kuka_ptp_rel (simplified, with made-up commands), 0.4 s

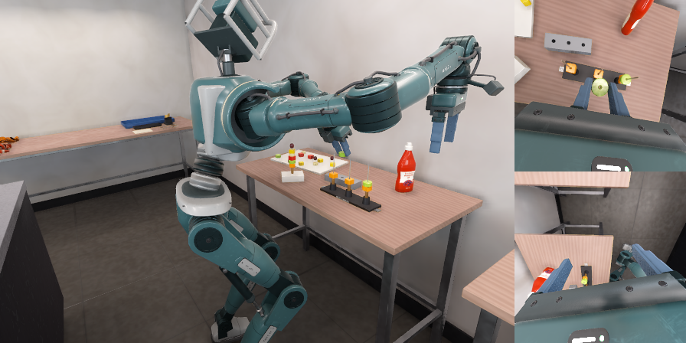R joints 109 64 -92 86 97 -106 83, 468 -408 306, 0 0 -100, -87 -50 0, 110. L joints 97 1 -97 105 -111 96 119, 412 -53 197, 48 13 -87, 26 -96 0, 30. Torso joints 310. Base. Camera -161 -979 518, 24 91 -34, 96 -28 -6

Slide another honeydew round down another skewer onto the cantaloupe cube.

L: PTP_REL {A1 -0.29, A2 1.79, A3 -0.60, A4 -2.66, A5 -0.97, A6 -2.05, A7 -3.94}
L: GRIP(29.3)
